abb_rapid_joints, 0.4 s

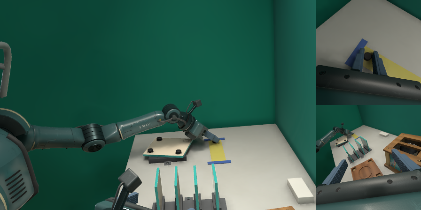R joints 23 45 31 114 -81 89 -20, 435 -337 232, 63 72 -29, 74 -67 -5, 110. L joints 64 26 -31 42 -143 49 6, 770 388 18, 77 5 -64, 9 -100 3, 21. Torso joints 249. Base. Camera 358 -950 625, 15 94 -31, 98 -19 -11
T_ROB_R: MoveAbsJ [22.8,45.4,30.9,113.5,-81.0,88.6,-20.4], vmax, fine, tool0;
T_ROB_R: g_MoveTo 110.0;
T_ROB_L: MoveAbsJ [64.4,26.4,-30.8,42.1,-143.1,49.2,5.6], vmax, fine, tool0;
T_ROB_L: g_MoveTo 20.6;
Set_torso [248.7];
Set_base [0.0,0.0,0.0];

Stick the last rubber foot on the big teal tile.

T_ROB_R: MoveAbsJ [22.8,45.3,31.0,113.6,-80.9,88.6,-20.4], vmax, fine, tool0;
T_ROB_L: MoveAbsJ [65.0,26.9,-31.0,43.2,-143.0,50.8,5.9], vmax, fine, tool0;
T_ROB_L: g_MoveTo 0.0;
Set_base [-0.1,0.1,0.0];
